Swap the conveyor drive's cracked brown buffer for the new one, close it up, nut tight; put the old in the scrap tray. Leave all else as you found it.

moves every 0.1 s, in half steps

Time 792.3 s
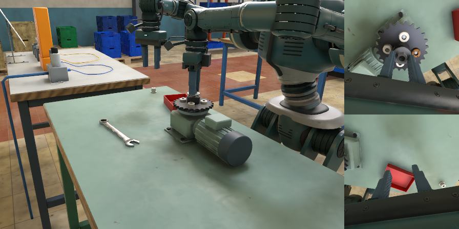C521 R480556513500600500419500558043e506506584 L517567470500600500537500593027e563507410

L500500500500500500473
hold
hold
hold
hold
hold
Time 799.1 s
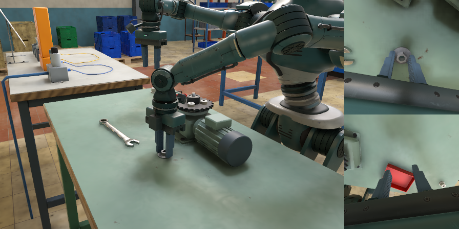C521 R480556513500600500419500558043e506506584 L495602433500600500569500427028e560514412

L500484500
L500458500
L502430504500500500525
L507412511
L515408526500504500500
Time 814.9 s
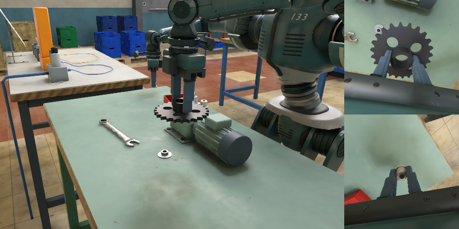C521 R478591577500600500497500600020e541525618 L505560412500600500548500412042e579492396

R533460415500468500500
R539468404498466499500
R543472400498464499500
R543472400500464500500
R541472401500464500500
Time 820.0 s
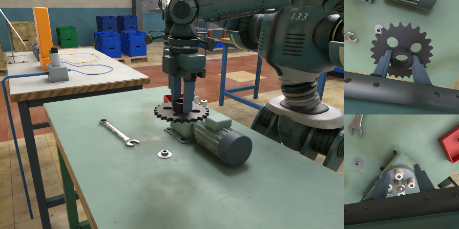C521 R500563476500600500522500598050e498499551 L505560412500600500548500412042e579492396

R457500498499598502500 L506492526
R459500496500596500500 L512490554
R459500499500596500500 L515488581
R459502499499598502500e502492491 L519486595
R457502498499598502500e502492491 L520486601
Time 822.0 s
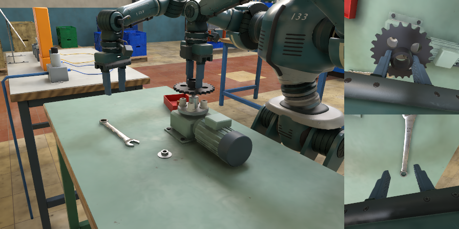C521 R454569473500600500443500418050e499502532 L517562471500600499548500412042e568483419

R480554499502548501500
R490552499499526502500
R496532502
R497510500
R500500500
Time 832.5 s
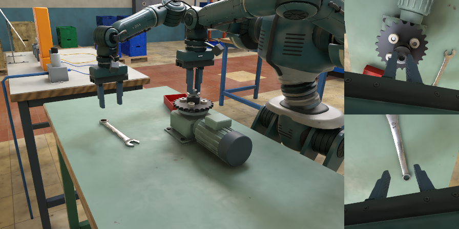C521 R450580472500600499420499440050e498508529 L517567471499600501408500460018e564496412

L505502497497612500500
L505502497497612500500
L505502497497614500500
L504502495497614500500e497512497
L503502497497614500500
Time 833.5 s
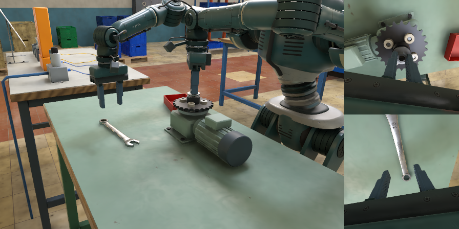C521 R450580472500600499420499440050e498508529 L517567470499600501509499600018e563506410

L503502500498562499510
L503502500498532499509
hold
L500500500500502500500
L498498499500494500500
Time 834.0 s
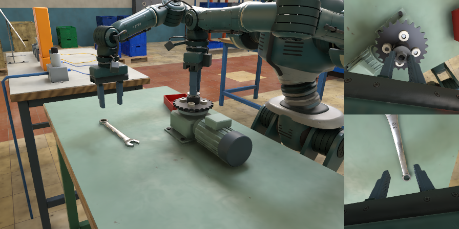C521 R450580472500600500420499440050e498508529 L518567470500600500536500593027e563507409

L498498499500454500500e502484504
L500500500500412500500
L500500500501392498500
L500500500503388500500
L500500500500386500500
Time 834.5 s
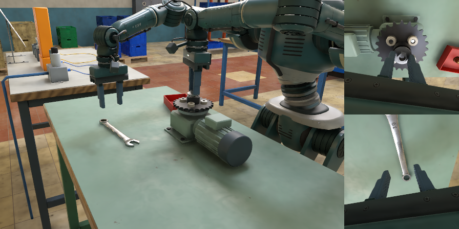C521 R450580472500600500420499440050e498509529 L518567470500600501464500593027e563504410

L500500500500388500500
L500498500502388501500
L501500498503388500500e503478505
L500500500501388498500
L500500500500388500500
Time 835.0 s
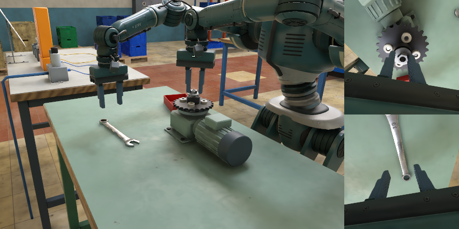C521 R450580472500600500420499440050e498508529 L518567470500600500401500516027e564499412

L500500500502388501500
L500500500503386500500
L500498500501386498500
L500498500500388500500
L500500500500388500500e505472512
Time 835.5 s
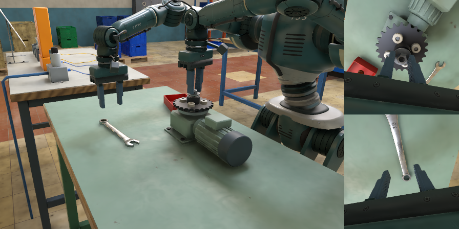C521 R450580472500600500420499440050e498509529 L518567470500600500437500422027e565494413

L500500500502388501500
L498500499502388501500
L500500500501388498500
L499500502501388498500
L499500502502388501500e508470522
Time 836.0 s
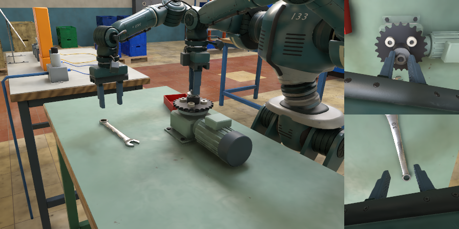C521 R450580472500600500420499440050e498508529 L518567470500600500535500406027e566487417

L500498500502388501500
L501498498503388500500
L500498500501388498500
L500500500501392498500
L499500502500408500500
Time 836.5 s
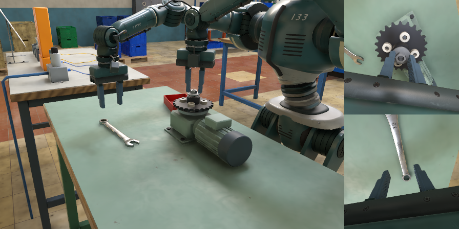C521 R450580472500600500420499440050e498509529 L518567470500600500598500482027e568480424

L500500500500432500500
L498498499502462501500
hold
L500500500
L500500500498500499473
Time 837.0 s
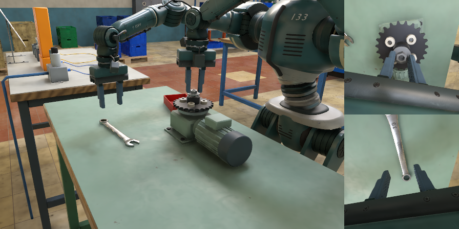C521 R450580472500600500420499440050e498509529 L518567470499600500599501515027e569477426

hold
hold
hold
hold
hold
L502502501500548500500
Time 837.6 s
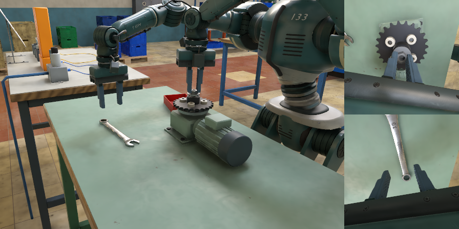C521 R450580472500600500420499440050e498509529 L518567470500600500599500515018e569477426

L502502501500594500500
L503502500500612500500
L503502500498612499500
L504502501498612499500e494524479
L504502501498614499500
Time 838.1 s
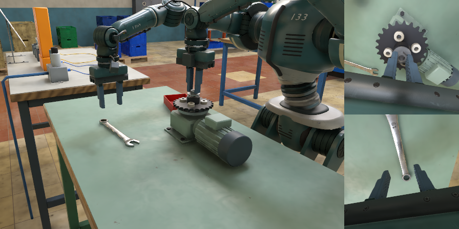C521 R450580472500600500420499440050e498509529 L517567470500600500570500428018e567484420

L504502501498614499500
L506502500498614499500
L506504500498614499500
L506504500498614499500
L506504500498614499500e495524488
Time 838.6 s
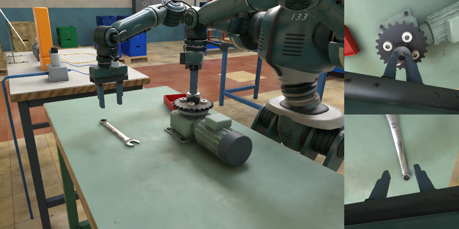C521 R450580472500600499420499440050e498509529 L517567471500600500473500404018e565492415

L506504500498614499500
L505504497497612500500
L505504497497612500500
L505504497497614500500
L505504497498614499500e497516495
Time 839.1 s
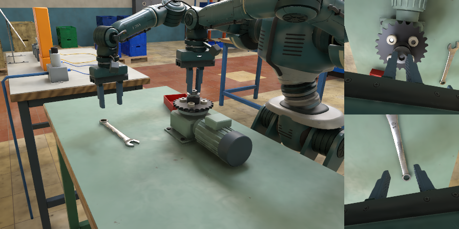C521 R450580472500600499420499440050e498509529 L517567471499600501403499475018e564498412

L505504497497614497500
L505504497496614499500
L504504498497614500500
L504504498498612499500
L503504497498612499500
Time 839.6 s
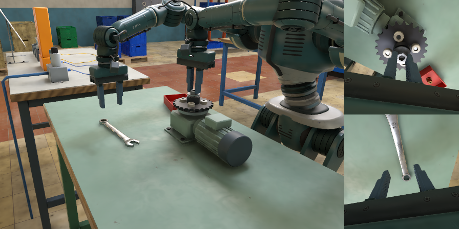C521 R450580472500600500420499440050e498508529 L517567471499600501429499571018e563503410

L503504497497614500500
L503504497497614500500e498510499
L504504498497610500500
L504504498498592499500
L503504500497570497510
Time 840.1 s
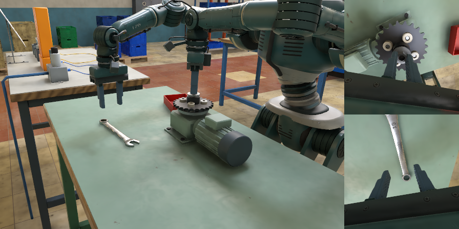C521 R450580472500600500420499440050e498509529 L517567470499600501513499599018e563506409

L503504500498540499509
hold
hold
L500500500498492499500
L500500500500454500500
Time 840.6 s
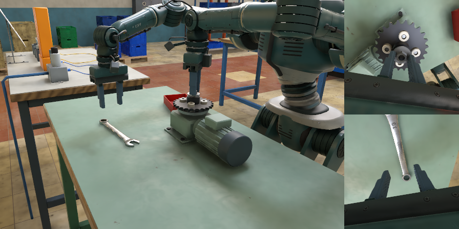C521 R450580472500600500420499440050e498509529 L518568470500600500535500594027e563507410

L500500500500412500500
L501500498500392500500
L500500500501388498500e502482504
L500498500503388500500
L498500499502388501500
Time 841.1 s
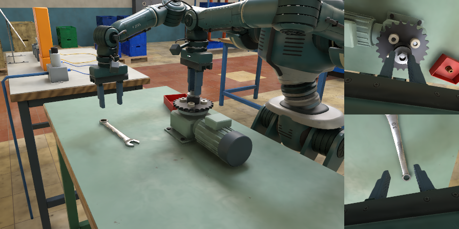C521 R450580472500600499420499440050e498508529 L518568470500600500445500584027e563503410

L498500499500388500500
L499500502500386500500
L502500501503386500500e503478505
L500500500503388500500
L500498497500388500500
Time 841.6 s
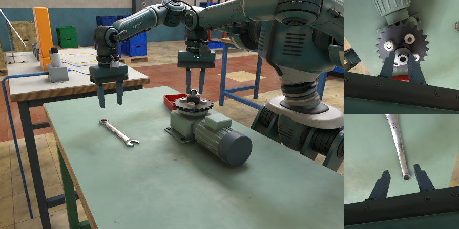C521 R450580472500600500420499440050e498508529 L518568470500600500400500494027e564499412

L500500500500388500500
L500500500502388501500
L500500500503388500500
L500498500501388498500e505474512
L499498502501388498500
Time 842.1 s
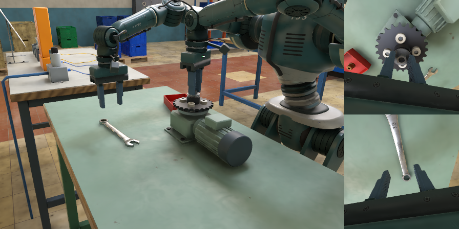C521 R450580472500600500420499440050e498509529 L518568470500600500454500411027e565493414

L499500502500388500500
L500500500500388500500
L501500498502388501500
L500498500502388501500
L500500500501388498500e506468524
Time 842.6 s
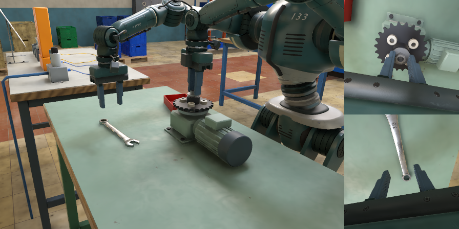C521 R450580472500600500420499440050e498509529 L518568470500600500554500416027e566487418

L500500500501388498500
L500498500502388501500
L500500500502390501500
L497500500503408500500
L497498500501432498500
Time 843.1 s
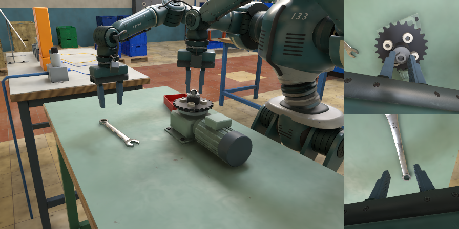C521 R450580472500600500420499440050e498508529 L518568470500600500600500498027e568479424

L500498500500462500500
hold
hold
L500502500500500500473
hold
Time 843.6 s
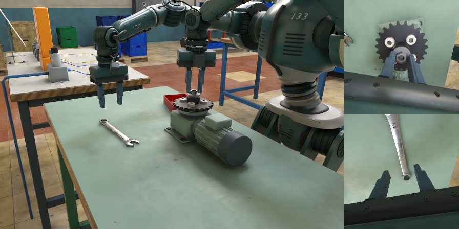C521 R450580472500600500420499440050e498508529 L518568470499600500599501515021e569477426

hold
hold
hold
hold
L503500500498548499500
L503502500498594499500
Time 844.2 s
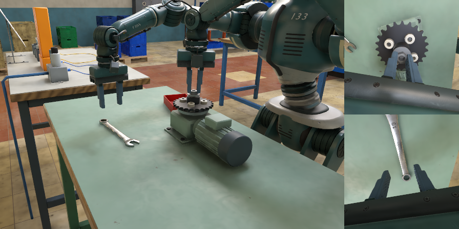C521 R450580472500600499420499440050e498508529 L517568470500600500600500492018e568479425

L503502500498612499500
L503502500498614499500
L503502500498614499500
L503502500498614499500
L503502500498614499500
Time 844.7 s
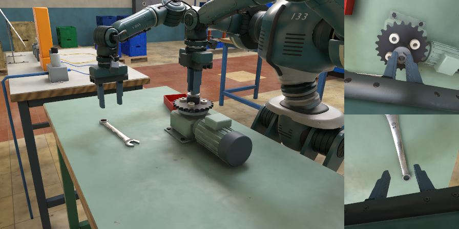C521 R450580472500600500420499440050e498508529 L517567470500600500553500415018e566487418

L506502500500614500500e496524483
L506502500500614500500
L506502500497614500500
L504502498497614500500
L504502498498614499500
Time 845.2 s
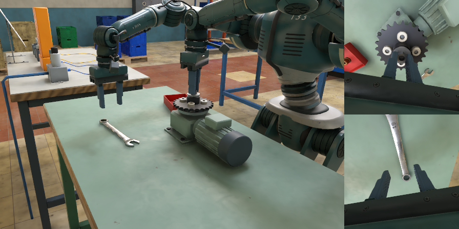C521 R450580472500600499420499440050e498508529 L517567471499600501445500417018e565493414

L504502498498614499500
L504502498497614500500e497518495
L504504498497614500500
L504504498497614500500
L504504498498614499500
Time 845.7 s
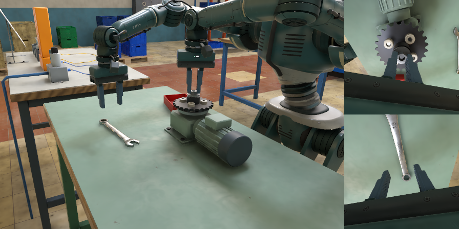C521 R450580472500600499420499440050e498509529 L517567471499600501400499505018e564499411

L504504498497614500500
L504504498497614500500e497512497
L504504498497614500500
L504504498497614500500
L504504498498614499500
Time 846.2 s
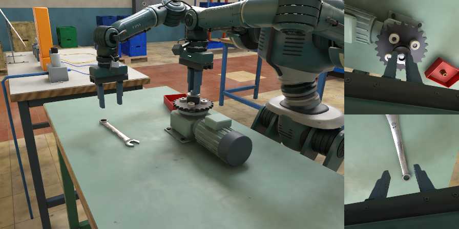C521 R450580472500600499420499440050e498508529 L517567471499600501454499589018e563504410

L504504498498614499500
L504504498497612500500
L504504498497594500500
L504504498497570497510
L504504498497540497509
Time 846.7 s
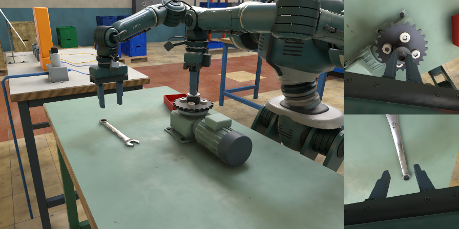C521 R450580472500600500420499440050e498508529 L517567470499600501530500595018e563507409

L504504498498516499500
hold
L499498502500492500500
L499498502500452500500e502490501
L500500500500412500500
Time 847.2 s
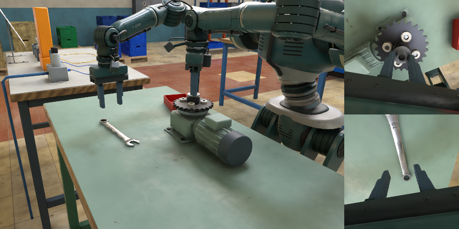C521 R450580472500600500420499440050e498508529 L518568470500600500514500599027e563507410

L500500500500392500500
L500500500503388500500e503482503
L498500499503388500500
L498500499500388500500
L500500500500388500500
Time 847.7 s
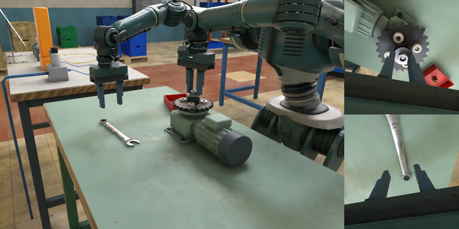C521 R450580472500600500420499440050e498509529 L518568470500600500422500563027e563503411

L500498500502388501500
L500500500503388500500
L500500500503388500500e503478505
L500500500500388500500
L502498501500388500500
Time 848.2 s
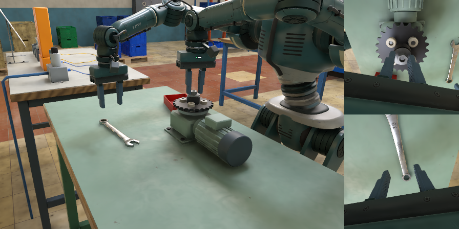C521 R450580472500600500420499440050e498508529 L518568470500600500407500464027e564498412

L500500500503386500500
L500500500503386500500
L498500499500388500500
L500498500500388500500e506472515
L500500500500388500500
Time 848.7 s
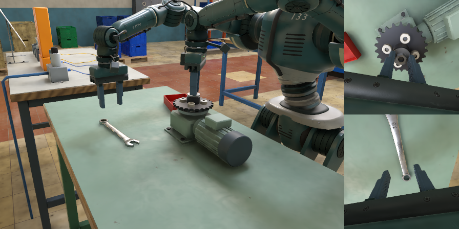C521 R450580472500600500420499440050e498509529 L518568470500600500484500401027e565493414

L500500500503388500500
L500500500503388500500
L500498500501388498500
L500500500500388500500
L499500502500388500500e508466525
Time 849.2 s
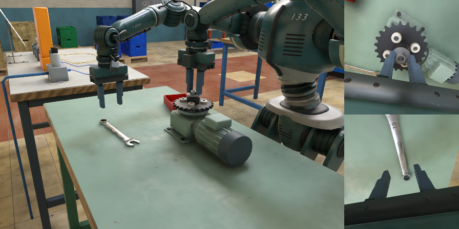C521 R450580472500600500420499440050e498509529 L518568470500600500577500436027e566486418

L500500500503388500500
L498498499503392500500
L500498500500408500500
L500500500500430500500
L499500502500462500500
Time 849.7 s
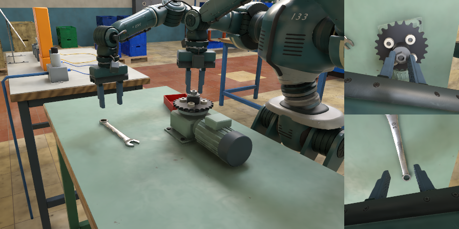C521 R450580472500600499420499440050e498509529 L518568470500600500599500513027e568479424

L500500500
hold
L500500500500500500473
hold
L500500500
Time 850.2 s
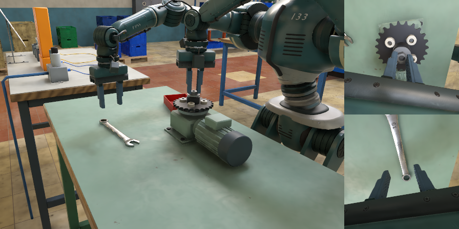C521 R450580472500600500420499440050e498509529 L518568470500600500599500515018e568479425

hold
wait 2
L503500500500548500500
L503500500500594500500
L503500500498612499500
L503502500497614500500
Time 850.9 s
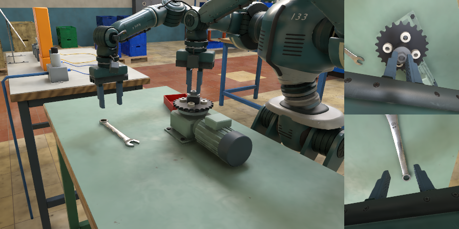C521 R450580472500600500420499440050e498509529 L517568470500600500593500463018e567483421

L503502500497614500500
L503502500498614499500
L504502501498614499500
L506502500498614499500e496524483
L506502500498614499500
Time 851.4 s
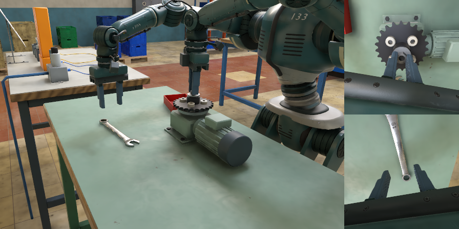C521 R450580472500600500420499440050e498508529 L517568470499600500514500401018e565490416

L506502500498614499500
L504502498498614499500
L504502498498614499500
L504502498497614500500e497516495
L504502498497614500500
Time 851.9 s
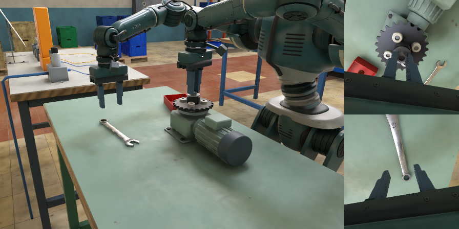C521 R450580472500600500420499440050e498509529 L517568471500600501422500438018e564497412

L504502498497614500500
L504502498497614500500
L504502498497614500500
L504502498497614500500
L504502498497614500500
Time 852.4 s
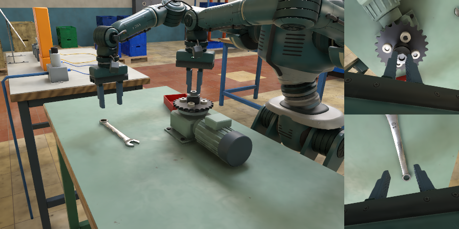C521 R450580472500600499420499440050e498509529 L517568471500600501407499536018e563502411

L504502498498614499500e500514494
L504502498498614499500
L504504498497614500500
L504504498497614500500
L504504498498610499500
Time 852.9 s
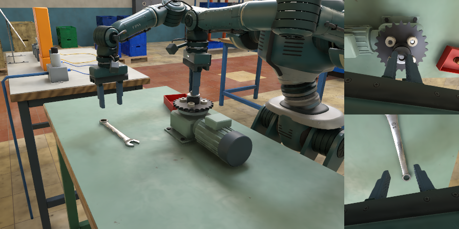C521 R450580472500600499420499440050e498509529 L517568471499600500484499599018e563506410

L504504498498594499500e500508497
L504504498498570499510
L504504498498540499509
hold
hold
